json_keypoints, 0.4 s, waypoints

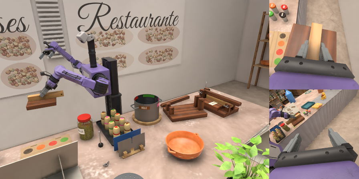R 418 -341 431, 56 72 -40, 75 -65 -11, 94. L 526 239 268, 70 -10 -70, -14 -99 0, 40. Base. Camera 544 1613 752, -46 -81 -37, -86 51 -3
{"right": {"points": [350.5, -427.5, 479.5, 375.4, -303.8, 437.7, 461.0, -378.0, 424.8]}, "left": {"points": [441.5, 250.6, 352.0, 521.8, 209.3, 267.5, 530.1, 268.6, 267.6]}, "base": [0.0, 0.0, 0.000]}

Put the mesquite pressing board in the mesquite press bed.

{"right": {"points": [349.1, -428.0, 479.8, 374.0, -304.4, 438.1, 459.6, -378.5, 425.2]}, "left": {"points": [439.2, 250.3, 354.8, 522.7, 228.3, 270.8, 525.6, 248.8, 270.9]}, "base": [1.6, 0.0, 0.034]}
